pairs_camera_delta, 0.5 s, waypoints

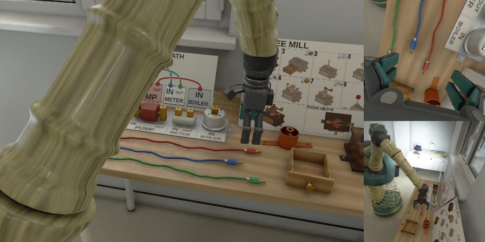R 192 28 922, -1 84 54, 13 -54 83, 112. Camera 619, 1 -83 -55

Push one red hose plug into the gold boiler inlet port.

position x=-1 y=+0 z=+5 rotation rx=+0.7 ry=+1.3 rz=+0.8 grip=+1
